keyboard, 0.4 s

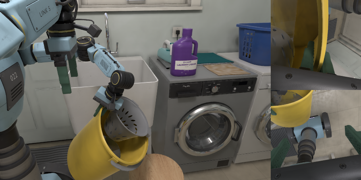R -183 187 465, 0 100 0, 15 0 -99, 110. L -167 429 655, -55 83 11, -82 -56 11, 9. Camera 1264, 0 43 90, 100 1 0

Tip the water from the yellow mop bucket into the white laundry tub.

L> a34 r41 s31 q14 j1 x9
